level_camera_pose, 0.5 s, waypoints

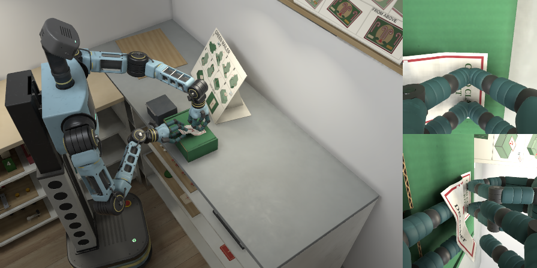R -114 1286 1220, 83 31 47, 27 -95 15, 23, tips 18 -21 131, 19 17 131, -19 17 131, -19 -14 129. L -38 1305 1263, 0 100 -1, 87 0 49, 0, tips 19 5 129, 19 -5 130, -19 -6 130, -19 3 129. Base. Camera 1394, -2 73 68, 100 2 0
R472822555583531547527405515023t500500500i500500500m500500500r500500500 L490826566500600499587500549000t500500500i500500500m500500500r500500500 B500500500

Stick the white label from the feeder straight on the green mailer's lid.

R471823555583530547527405515000t500511498i500485495m500485495r500512498 L491826566500600499587500549000t500480489i500531479m500529480r500471480
